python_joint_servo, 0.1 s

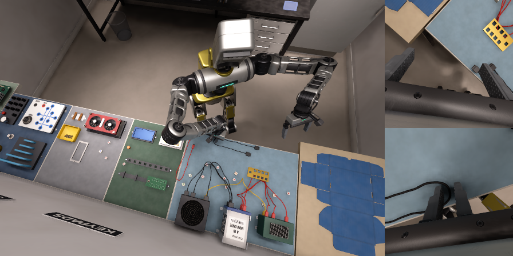R joints 113 23 -129 134 79 -64 149, 301 -120 871, 15 -12 -98, -65 -76 0, 19. L joints 100 65 -79 123 82 -90 57, 438 250 1065, 44 0 -90, 0 -100 0, 110. Torso joints 392. Base. Camera 569 -290 1935, -34 6 -94, 30 95 -5
right.servo_j([1.975, 0.407, -2.250, 2.347, 1.372, -1.114, 2.601])
right.gripper.move(0.019)
left.servo_j([1.752, 1.127, -1.383, 2.142, 1.439, -1.578, 1.000])
left.gripper.move(0.110)
torso.move(0.392)
base.move(0.000, 0.000, 0.000)

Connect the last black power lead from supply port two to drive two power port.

right.servo_j([2.025, 0.461, -2.211, 2.362, 1.425, -1.144, 2.512])
right.gripper.move(0.022)
left.servo_j([1.748, 1.120, -1.386, 2.144, 1.432, -1.575, 1.009])
torso.move(0.394)
